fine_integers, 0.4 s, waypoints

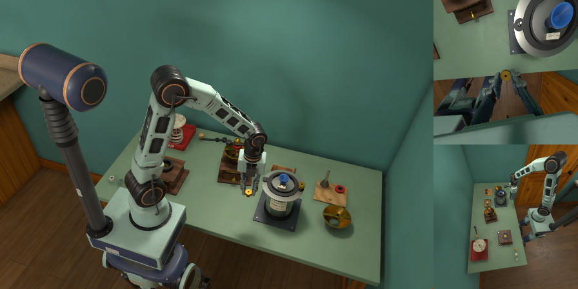R 266 -291 221, 0 0 -100, 17 -98 -1, 24. Base. Camera -604 -461 1274, 69 24 -68, 33 -94 1
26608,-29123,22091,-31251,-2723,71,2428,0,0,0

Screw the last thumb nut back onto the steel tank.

33644,-30962,27179,-30424,-7540,104,1746,-9,-9,0
